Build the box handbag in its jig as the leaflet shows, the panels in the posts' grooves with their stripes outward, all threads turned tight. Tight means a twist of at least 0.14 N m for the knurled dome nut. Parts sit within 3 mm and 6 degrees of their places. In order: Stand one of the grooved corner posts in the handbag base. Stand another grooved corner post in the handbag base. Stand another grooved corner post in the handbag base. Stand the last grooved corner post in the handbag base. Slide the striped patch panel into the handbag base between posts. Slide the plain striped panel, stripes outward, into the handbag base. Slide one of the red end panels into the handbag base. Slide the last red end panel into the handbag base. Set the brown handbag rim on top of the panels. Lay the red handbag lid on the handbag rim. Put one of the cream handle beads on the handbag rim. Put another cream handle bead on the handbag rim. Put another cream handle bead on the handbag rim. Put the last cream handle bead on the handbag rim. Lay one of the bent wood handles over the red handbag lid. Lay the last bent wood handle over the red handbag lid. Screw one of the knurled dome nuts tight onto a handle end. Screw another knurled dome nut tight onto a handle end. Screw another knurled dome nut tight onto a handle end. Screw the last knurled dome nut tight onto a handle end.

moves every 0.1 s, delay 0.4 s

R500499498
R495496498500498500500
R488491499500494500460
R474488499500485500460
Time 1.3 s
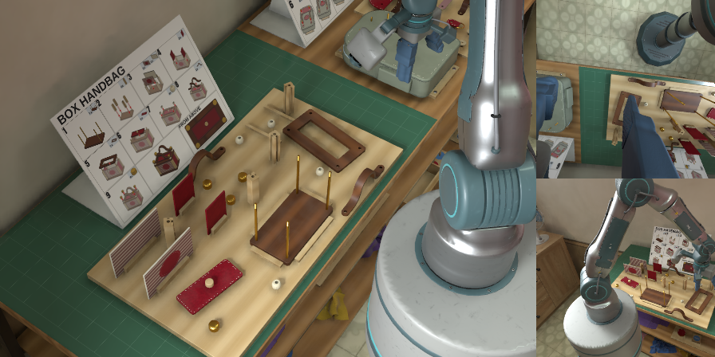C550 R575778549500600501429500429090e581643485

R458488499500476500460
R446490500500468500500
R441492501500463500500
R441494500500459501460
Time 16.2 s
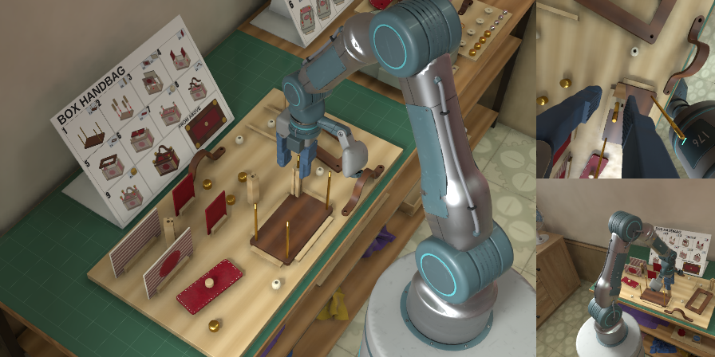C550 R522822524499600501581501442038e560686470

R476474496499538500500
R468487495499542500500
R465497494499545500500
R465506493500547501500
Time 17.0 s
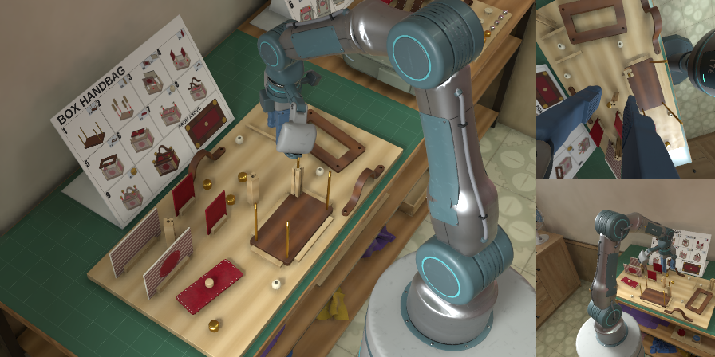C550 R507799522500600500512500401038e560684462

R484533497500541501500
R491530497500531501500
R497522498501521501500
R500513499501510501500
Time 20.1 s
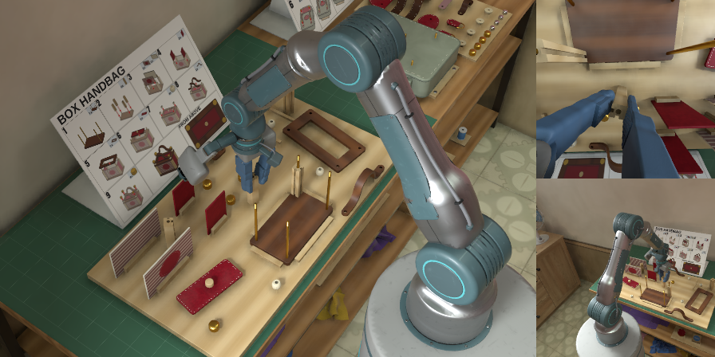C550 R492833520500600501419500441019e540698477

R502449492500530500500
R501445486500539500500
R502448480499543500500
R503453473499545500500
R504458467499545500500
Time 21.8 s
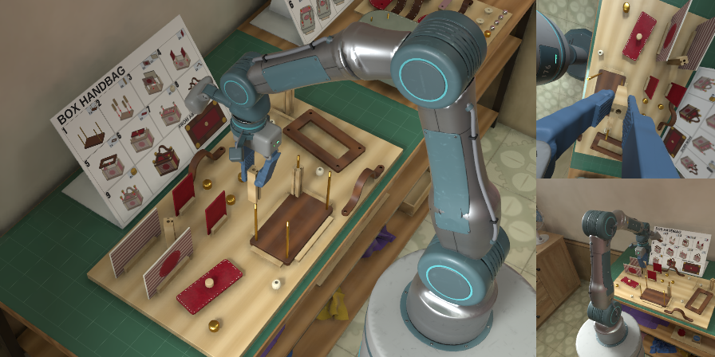C550 R494795494499600500418499558019e562680450

hold
hold
hold
hold
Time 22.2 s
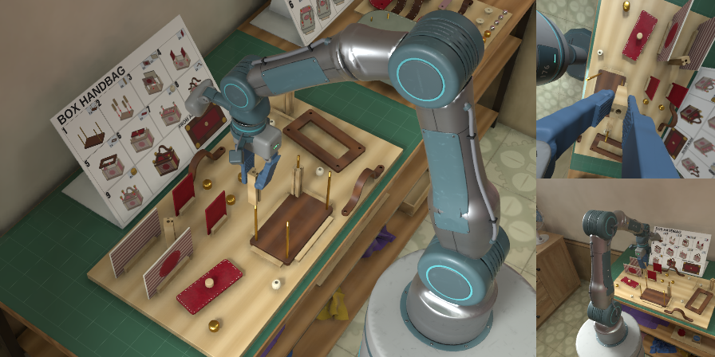C550 R494796494499600500419499558019e561681450

hold
R502499500
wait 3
R501502500500501500500
R502505500
R502507500500501500500
R502505499
hold
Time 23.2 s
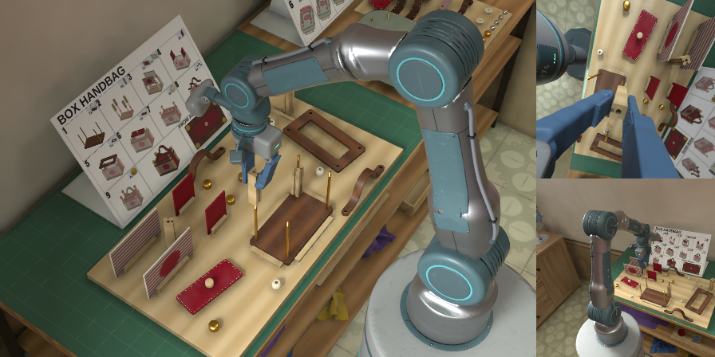C550 R494796494499600500419499558019e561681450

hold
R501499500
hold
hold
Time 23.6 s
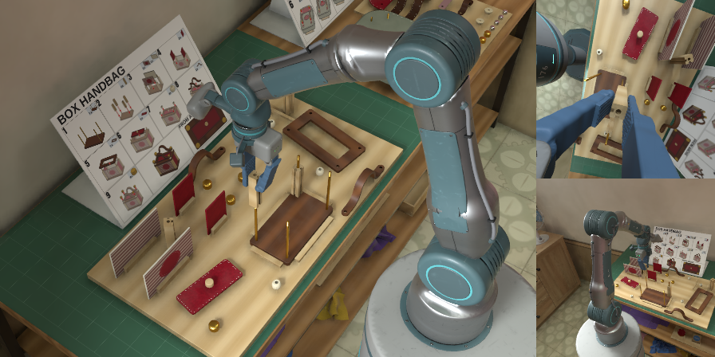C550 R494799494499600500419499559019e560681451

R501508500
R501519500
R501528500
R501531499
R501532499
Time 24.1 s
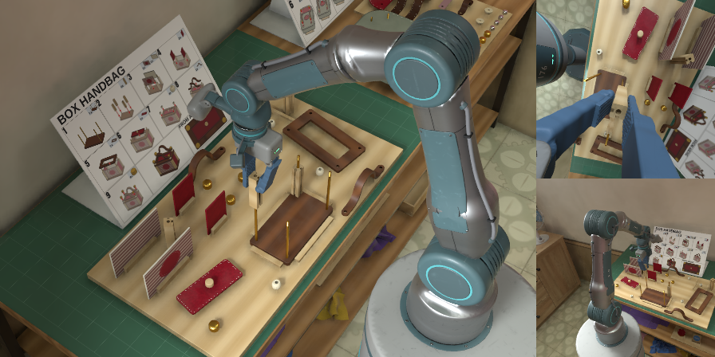C550 R494800495499600500419499559019e560681451

R501532499
R501532499
R501532499
R501528500
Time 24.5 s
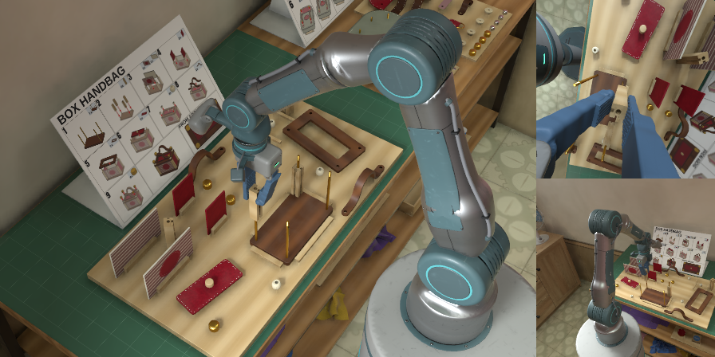C550 R494813495499600500419499559019e553684456

R501522500
R501514500
R501509499
R501504499
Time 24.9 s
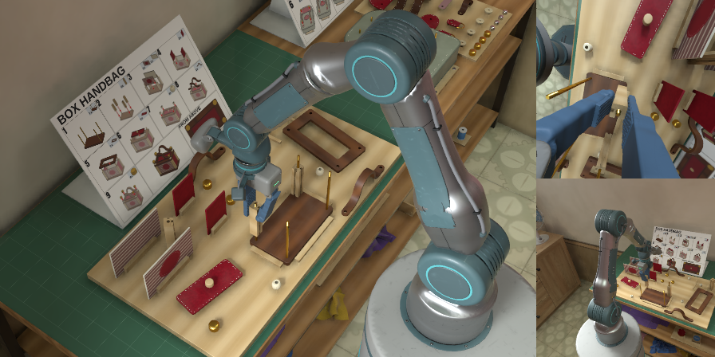C550 R494826495499600500419499559019e546689461

hold
hold
R500500500500500500519
hold
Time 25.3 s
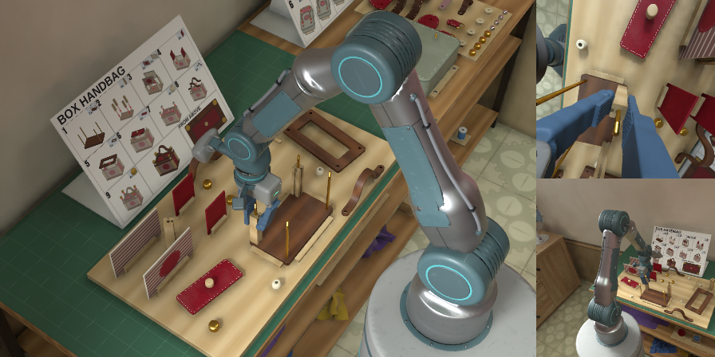C550 R494830494499600500419499559019e543690462

hold
hold
hold
hold
hold
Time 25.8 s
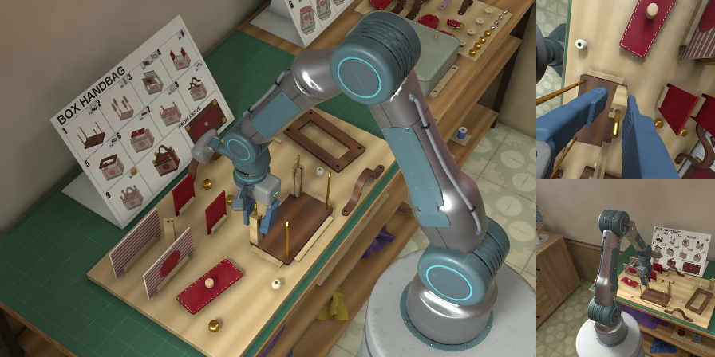C550 R494831495500600500419499559038e543691463

hold
R500493500
R499487501
R499480501
R501475500
R501466500
R501459501
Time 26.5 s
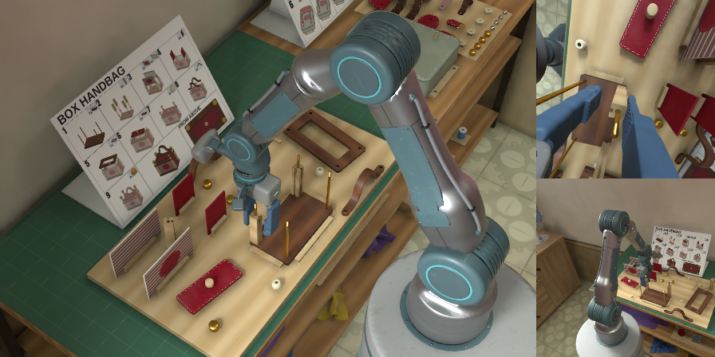C550 R493829495499600500419499559038e544690462

R502460506500498500500
R503465513499495500500
R506470528499491500500
R508472541500489500500
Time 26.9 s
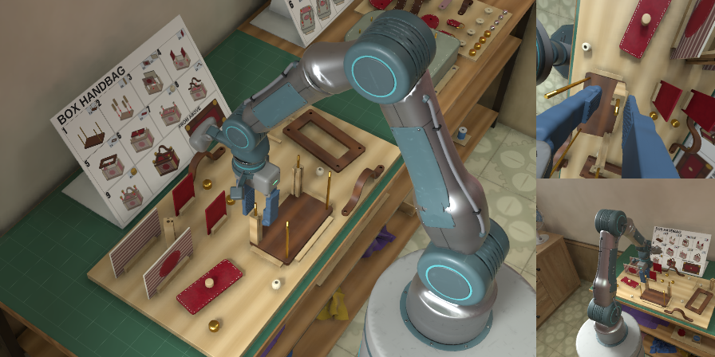C550 R493818495499600501419499559038e551685457

R511477551500487500500
R511481554500485500500
R512486556501483499500
R511489557501483500500
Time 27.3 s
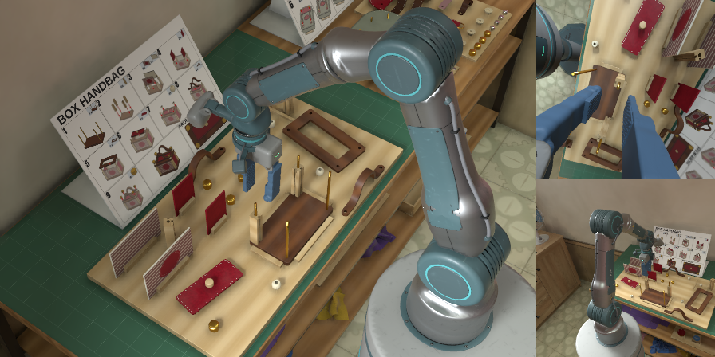C550 R495805503499600500415499552038e557683457

R512493558501482500500
R511495558501482500500
R512498558501482500500
R511500557501482500500
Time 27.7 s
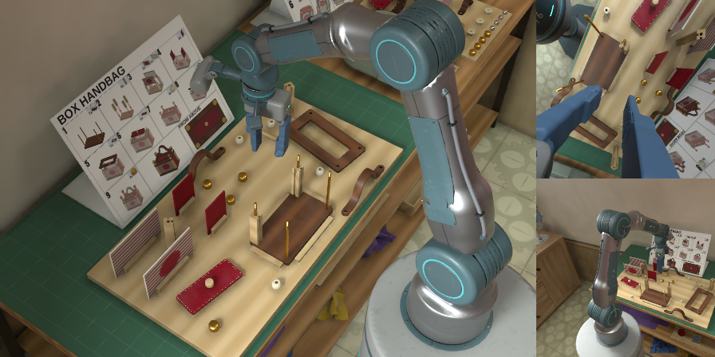C550 R499798524500600500405500532038e557686466

R512504558501482500500
R511506557501482500500
R511510556501482500500
R511513555501483500500
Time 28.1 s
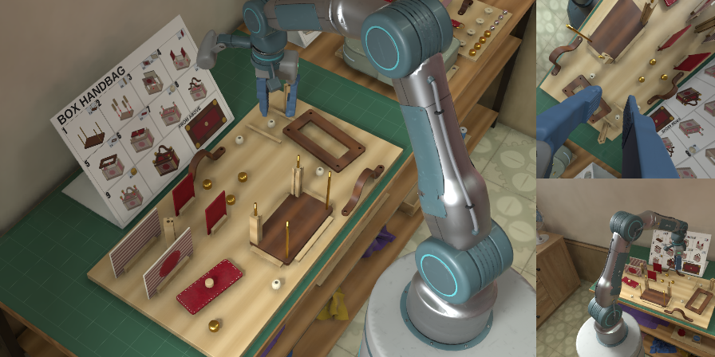C550 R504796548499600499400499508038e555693480

R510520553501484500500
R509526549501486500500
R508532540501488500500
R506534529502490500500
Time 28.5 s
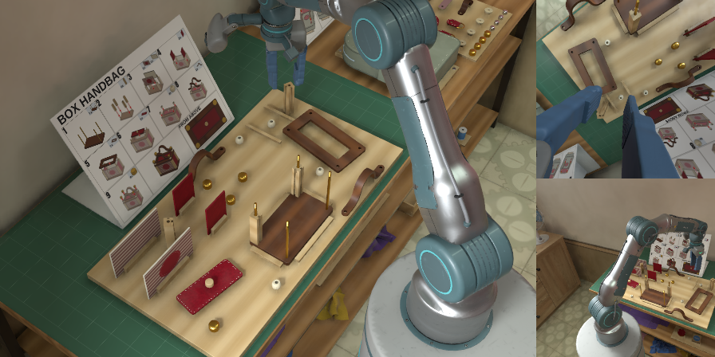C550 R509799571500600499402500482038e553704495

R503530516502492500500
R500523506501495500500
R499513500
R500506498
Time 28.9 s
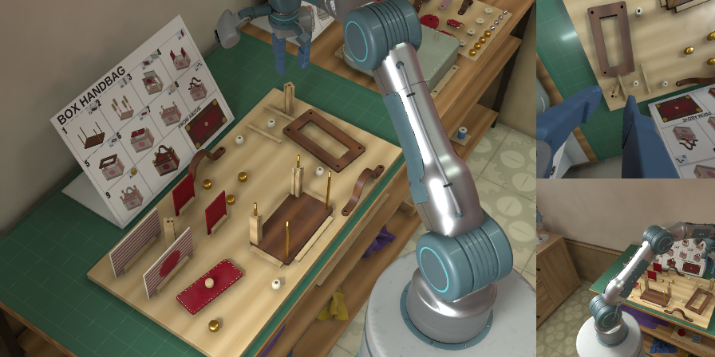C550 R513811590500600499407500464038e552719509

R500501498
hold
hold
hold
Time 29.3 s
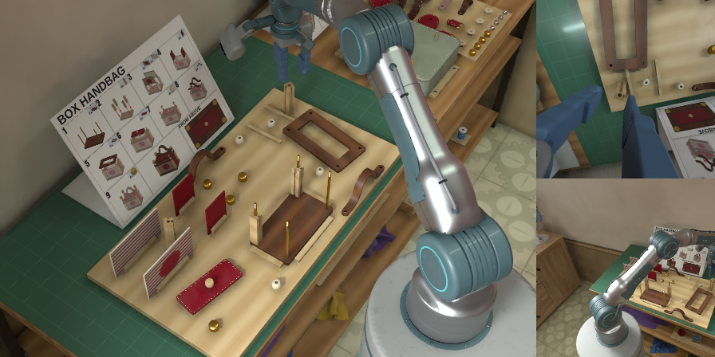C550 R513820593500600500409500458038e551723512

hold
hold
hold
R499498497
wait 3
R500506498500499500500
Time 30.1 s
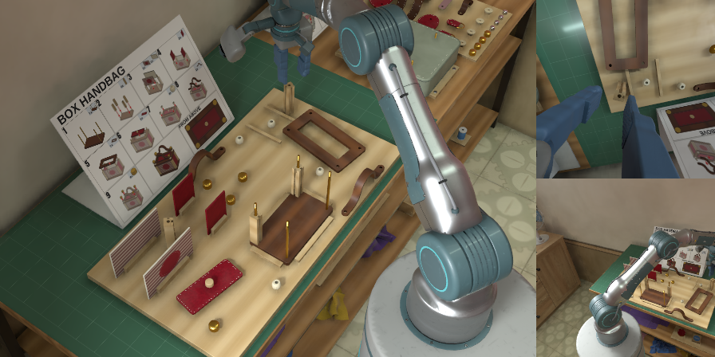C550 R513820593500600500409500458038e551723512

R500514498
R500521497501498500500
R499521498501498500500
R500519498
R501516499
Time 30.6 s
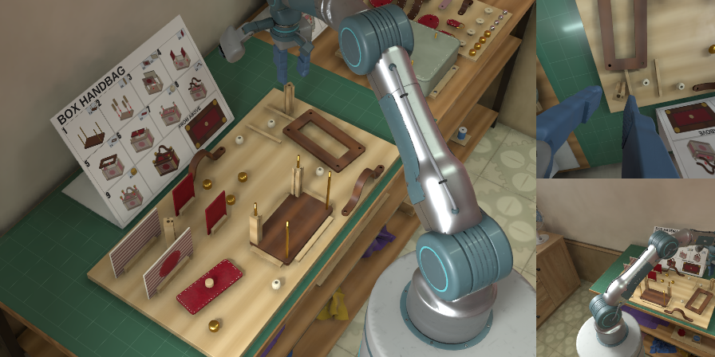C550 R513821593500600500410500457038e551724512

R502510499
R502505499
R501502499
hold
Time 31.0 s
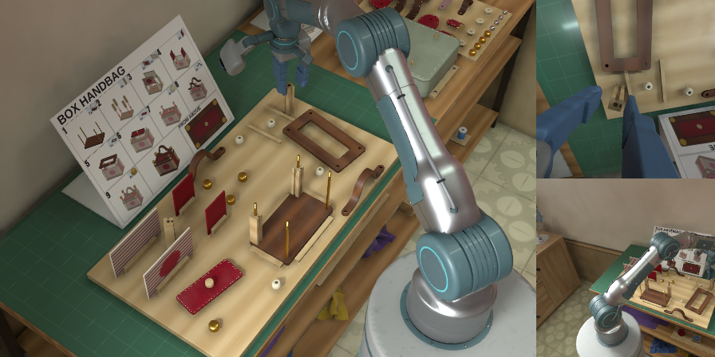C550 R513830593500600500410500456038e550727514

R500499499
R500498499500500500462
hold
hold
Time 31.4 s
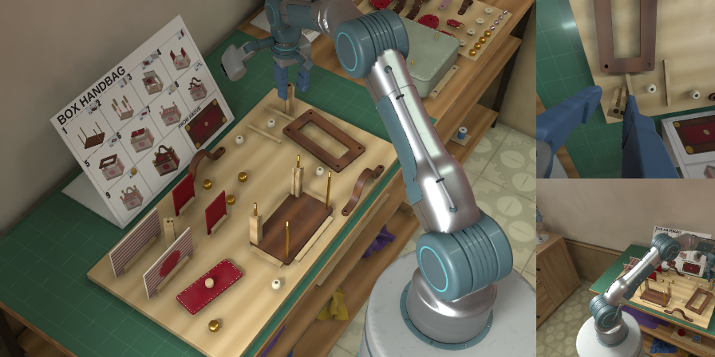C550 R514833593500600500410500456038e550728514

hold
hold
hold
R501487497501501500500
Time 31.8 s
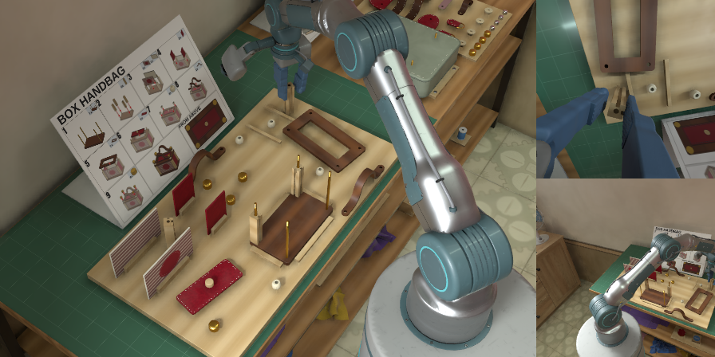C550 R514833593500600500410500456019e550728514

R501475495501504500500
R503461487500508500500
R506456478499513500500
R508455468500516500500
R511459460500518500500
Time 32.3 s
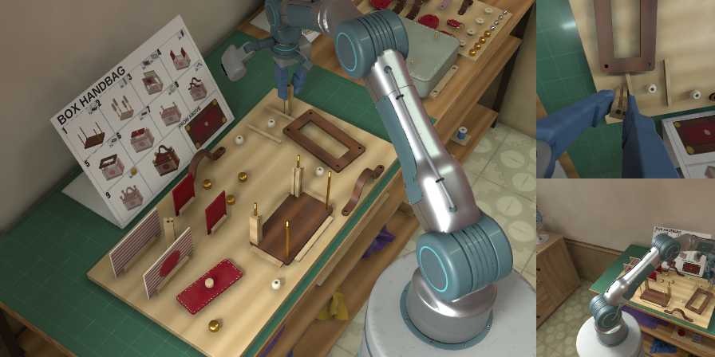C550 R514830593500600501410501457019e550725513

R512465455500519500500
R513470454499519500500
R513476453499520500500
R513479452499520499500
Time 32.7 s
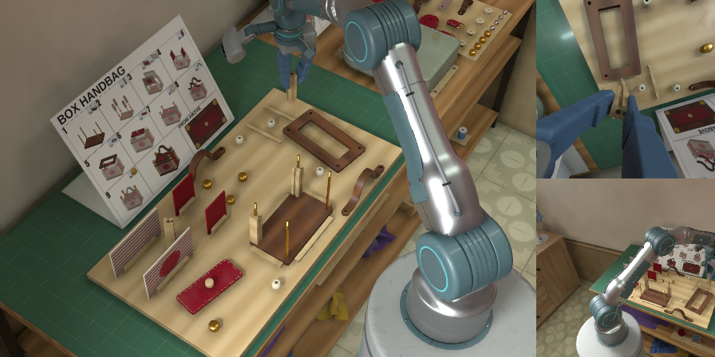C550 R516814583500600501403500474019e554709501

R513481451499520499500
R512482451499519500500
R513484450499520500500
R514485449499520500500
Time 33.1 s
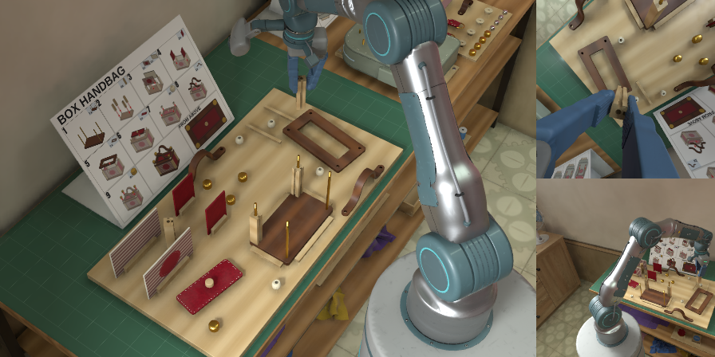C550 R521803565499600501400499501019e560695486

R514486447499519500500
R515487445499518500500
R515488446499517499500
R514490449499515499500
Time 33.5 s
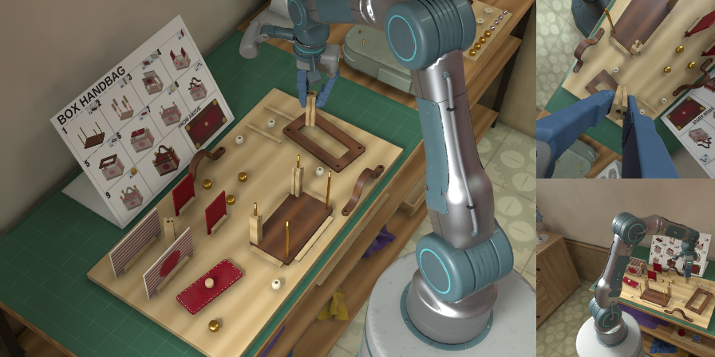C550 R526797546500600501404499529019e567685470

R510494461499510500500
R507499473499506500500
R503505487
R502509495
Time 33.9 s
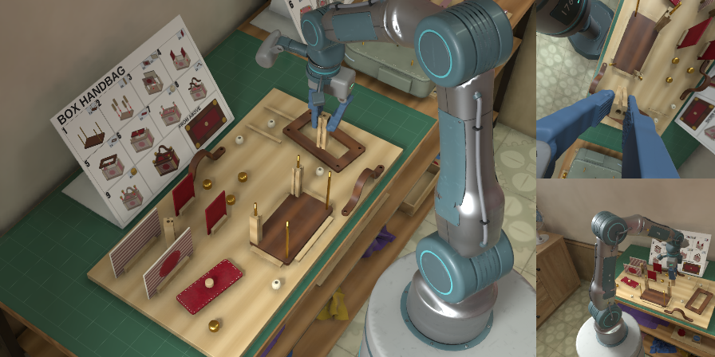C550 R531792525500600501414499552019e575678453

R501509499
R501506499
R501504499
hold
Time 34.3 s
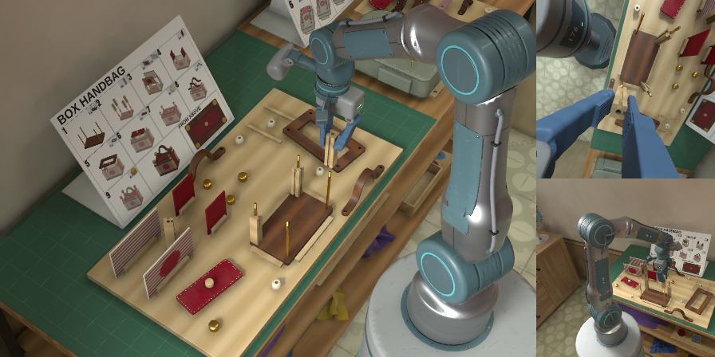C550 R533793515500600500419500558019e577678448

hold
R500499500
hold
hold
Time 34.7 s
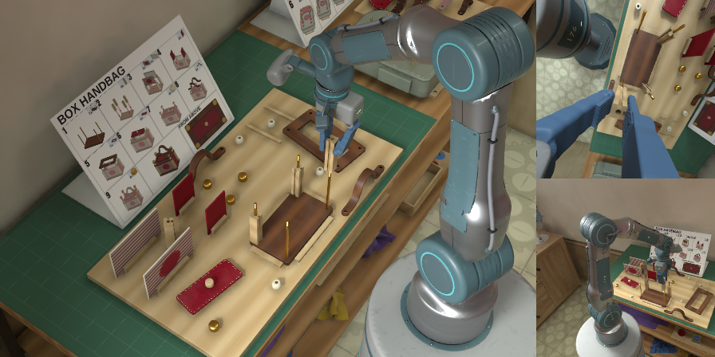C550 R533796515500600500418500558019e576678450

hold
hold
hold
hold
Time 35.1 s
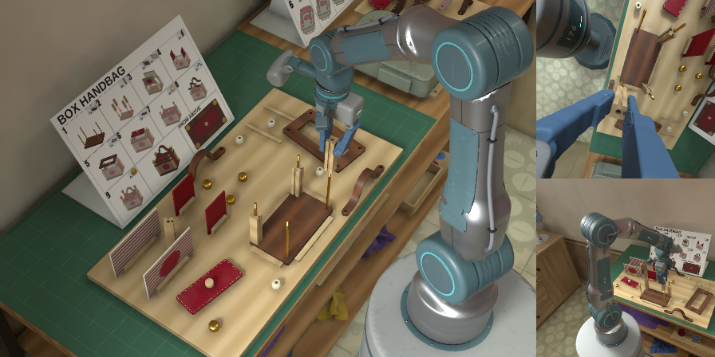C550 R533796516500600500418500558019e576678450

R501499499
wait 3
R501503499
R501506499500501500500
R501507499
R500504499
R500502498
hold
hold
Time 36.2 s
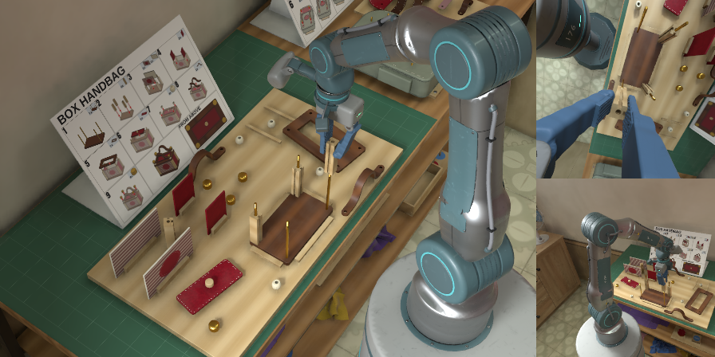C550 R533798516500600500419500559019e576678451

hold
R501509499
R501519499
R501528499
R500532499
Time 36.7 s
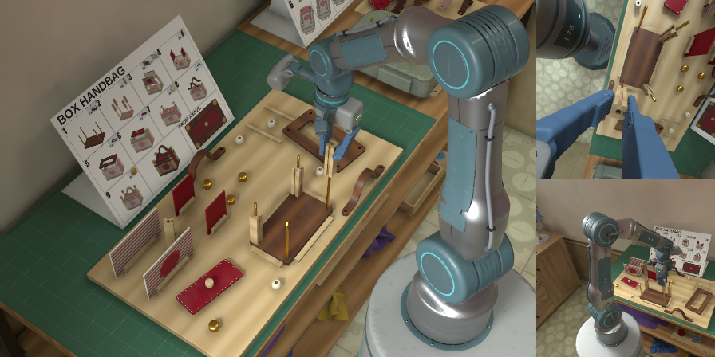C550 R533799515500600500419500559019e575678451

R501537499
R501533499
R501532499
R500531499501500500500
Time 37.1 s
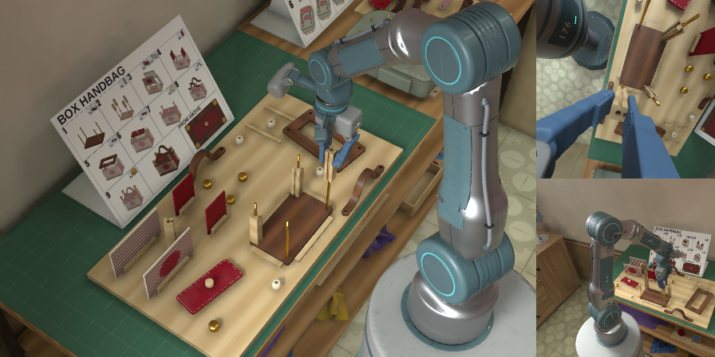C550 R533809515500600500419500559019e571680457

R500527499
R501522499
R501515499
R501509499
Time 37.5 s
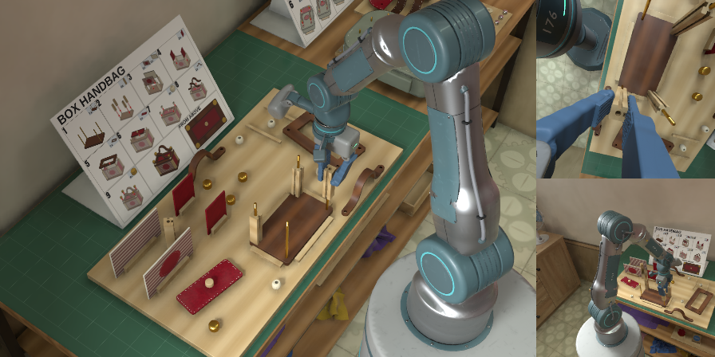C550 R533823516500600500419500559019e566684466

R501503499
hold
hold
R501499499500500500519
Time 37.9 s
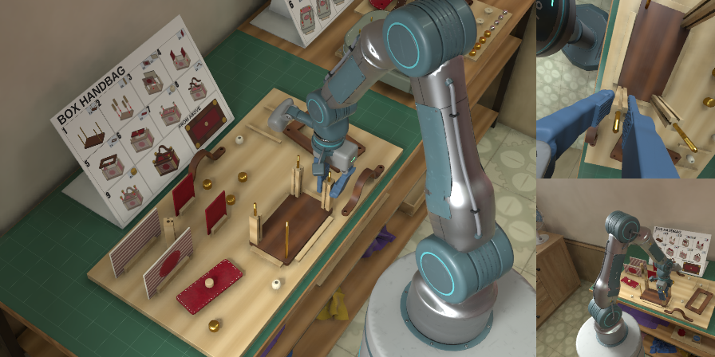C550 R533830516500600500419500559019e562686471

hold
hold
hold
hold
hold
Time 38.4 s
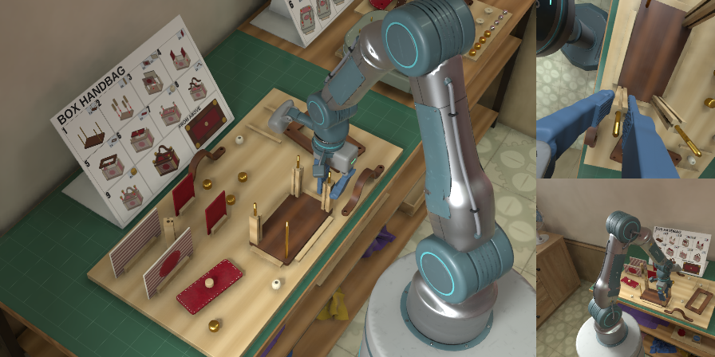C550 R534830516500600501419499559019e562686471

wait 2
R499494500
R499488500
R498481501
R499476500
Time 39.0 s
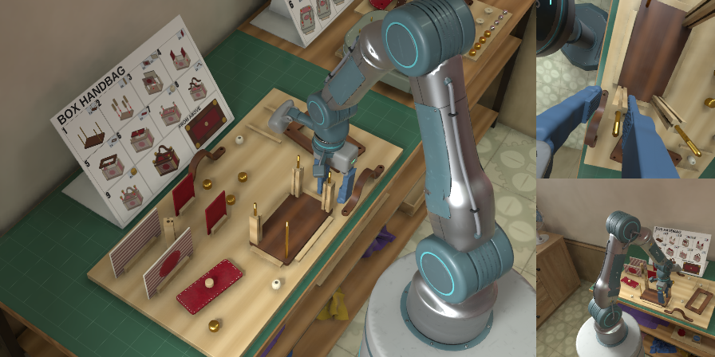C550 R534830516500600501419500559038e562686471

R500466500
R500458499
R499461499500499500500
R496472497500497500500
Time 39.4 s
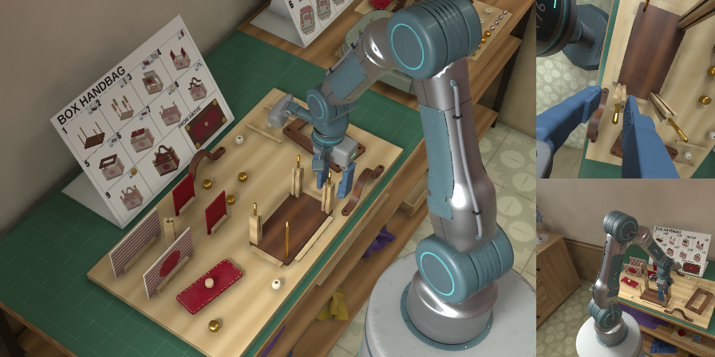C550 R533824516500600501419500559038e565684467

R485484494500491500500
R473491490500484500500
R459496484500474499500
R450499481500465500500
